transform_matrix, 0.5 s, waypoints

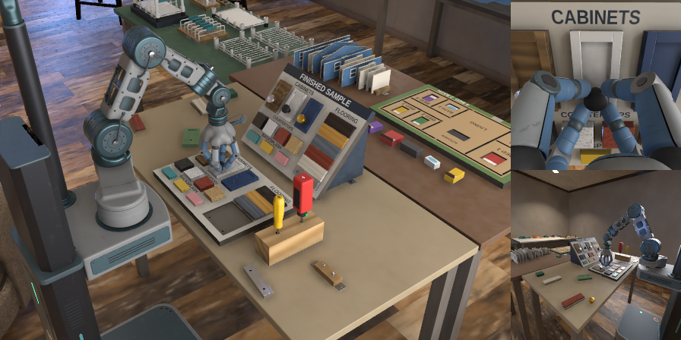R 460 123 53, 0 0 -100, -74 -68 0, 24, tips 0 -22 156, 22 0 157, 0 22 157, -22 0 157. Base. Camera -379 -1206 1137, 48 66 -58, 80 -60 -1
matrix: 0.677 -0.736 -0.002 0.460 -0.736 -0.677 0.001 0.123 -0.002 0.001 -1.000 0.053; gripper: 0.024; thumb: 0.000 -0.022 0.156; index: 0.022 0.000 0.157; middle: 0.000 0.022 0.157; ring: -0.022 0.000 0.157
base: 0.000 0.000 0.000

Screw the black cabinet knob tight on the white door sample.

matrix: 0.025 -1.000 -0.001 0.460 -1.000 -0.025 0.003 0.123 -0.003 0.001 -1.000 0.054; gripper: 0.010; thumb: 0.000 -0.010 0.150; index: 0.002 0.000 0.147; middle: 0.000 0.001 0.146; ring: -0.002 0.000 0.147
